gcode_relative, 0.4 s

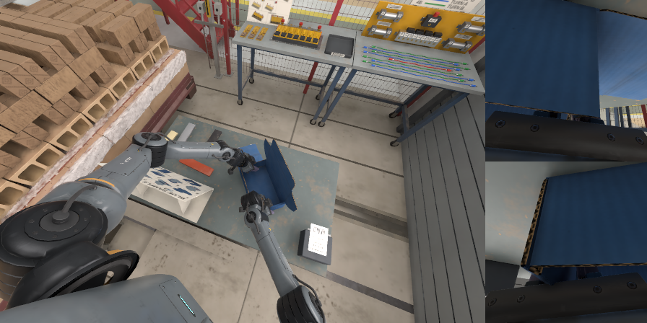R 442 66 24, 34 -34 -88, 52 85 -12, 27. L 577 269 28, 48 -30 -83, 53 85 0, 22. Base. Head 41 62. Camera 209 42 893, 35 31 -88, 66 -75 0

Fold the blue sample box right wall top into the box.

T1 G91 G1 X0.9 Y0.0 Z5.8 A1.7 B-1.4 C-0.2 S24.0
